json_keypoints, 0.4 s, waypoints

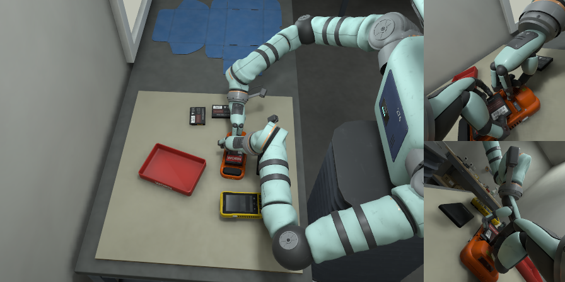R 463 -82 40, 4 40 -92, 7 91 40, 0, tips 17 37 68, 14 41 105, 5 36 62. L 465 -49 38, -3 -30 -95, -99 11 0, 29, tips 14 -12 93, 13 -68 92, 5 -38 55. Base. Camera 465 594 981, 7 -58 -81, -100 -7 -3
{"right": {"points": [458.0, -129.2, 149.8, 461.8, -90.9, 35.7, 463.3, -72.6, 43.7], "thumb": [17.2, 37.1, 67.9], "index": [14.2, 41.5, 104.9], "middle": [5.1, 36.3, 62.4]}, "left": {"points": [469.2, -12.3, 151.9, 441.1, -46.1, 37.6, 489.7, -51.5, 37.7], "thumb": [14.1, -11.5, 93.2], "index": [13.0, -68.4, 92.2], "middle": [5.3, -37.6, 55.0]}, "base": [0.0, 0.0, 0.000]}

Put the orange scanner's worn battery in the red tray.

{"right": {"points": [457.8, -128.7, 150.0, 461.7, -90.9, 35.8, 463.3, -72.6, 43.6], "thumb": [17.2, 36.8, 68.3], "index": [12.3, 52.7, 106.8], "middle": [5.0, 36.3, 63.0]}, "left": {"points": [473.3, -11.7, 155.8, 452.9, -46.7, 41.6, 486.0, -50.2, 41.6], "thumb": [16.1, -37.5, 81.2], "index": [17.9, -41.9, 79.8], "middle": [5.3, -37.6, 54.1]}, "base": [0.3, 0.0, 0.000]}
